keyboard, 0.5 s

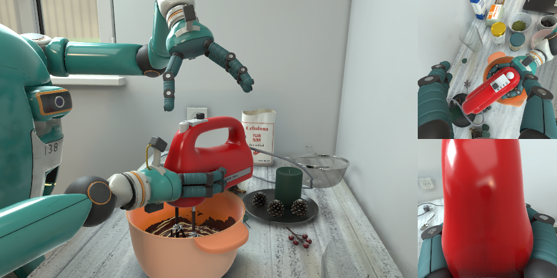R -13 234 602, 67 10 74, 74 -1 -67, 70, tips 0 -43 146, 12 43 147, -12 45 147. L -3 75 585, 30 77 -57, -96 24 -18, 126, tips 0 72 146, 12 -73 147, -12 -73 147. Base. Camera 1195, 0 27 96, 100 0 0

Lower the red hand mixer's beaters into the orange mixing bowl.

R> x15 L> a12 w44 k8 q1 l1 x19 thumb 0 -12 1 index 0 12 0 middle 0 13 0
